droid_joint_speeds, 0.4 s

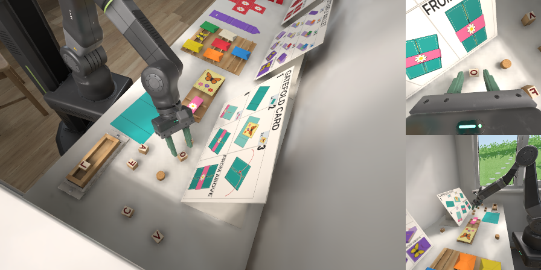R joints 18 24 99 -23 29 38, 530 -258 54, 41 -33 -85, -62 -78 0, 46. Torso joints 227. Base. Camera 585 -544 622, 0 53 -85, 96 25 15

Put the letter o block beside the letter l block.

[0.03, 0.11, 0.05, -0.08, -0.16, 0.06, 0.58, 0.000, 0.000, 0.000, 0.000]
